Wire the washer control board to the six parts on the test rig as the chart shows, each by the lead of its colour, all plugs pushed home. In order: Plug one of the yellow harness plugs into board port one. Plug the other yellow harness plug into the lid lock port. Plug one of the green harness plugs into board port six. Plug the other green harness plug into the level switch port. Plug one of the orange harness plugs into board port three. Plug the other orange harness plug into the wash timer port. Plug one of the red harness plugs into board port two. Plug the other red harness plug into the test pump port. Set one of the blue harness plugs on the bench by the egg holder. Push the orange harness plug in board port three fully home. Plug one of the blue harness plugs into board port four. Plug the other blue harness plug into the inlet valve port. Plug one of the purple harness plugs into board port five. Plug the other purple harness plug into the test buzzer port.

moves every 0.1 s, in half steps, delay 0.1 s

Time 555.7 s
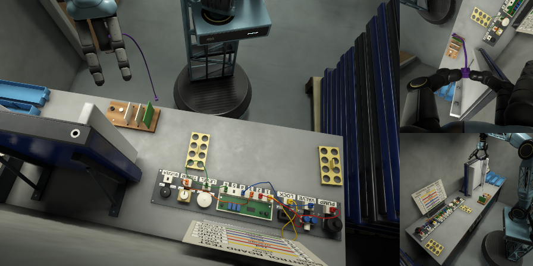C570 R443618356495600498524500403013t500479658i530625657m500515659r470626655e503570455

R569506495503506492500
R569506493503506492500
R569506493501506492500
R567504493501508494500
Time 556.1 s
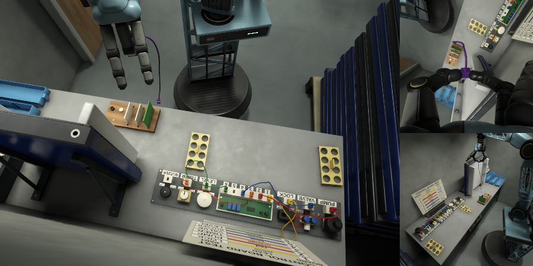C570 R459619355500600500519500402013t500479658i530625657m500515659r470626655e506569457

R567506493501508492500
R567506493501508492500
R565508492501508492500
R565508492501508492500
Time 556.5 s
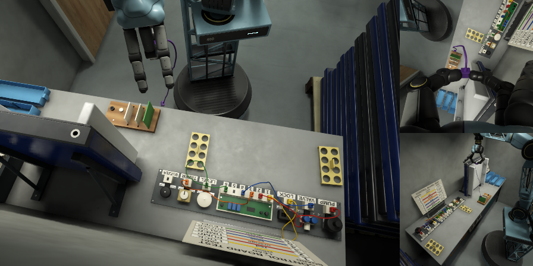C570 R472621353504600500514500401013t500479658i530625657m500515659r470626655e508569459

R565506492501506492500
R565506492501506492500
R565506492501508494500
R563508490501508494500
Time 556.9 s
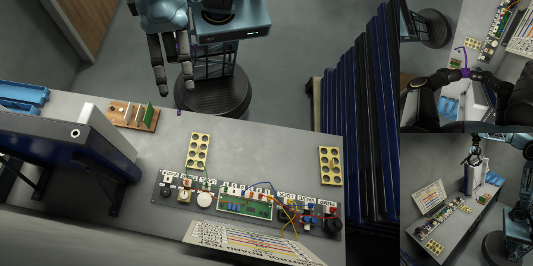C570 R485622351509600500509500400013t500479658i530625657m500515659r470626655e510568460

R563510490501506494500
R561510490501504494500
R561510490501504494500
R561510490501504494500
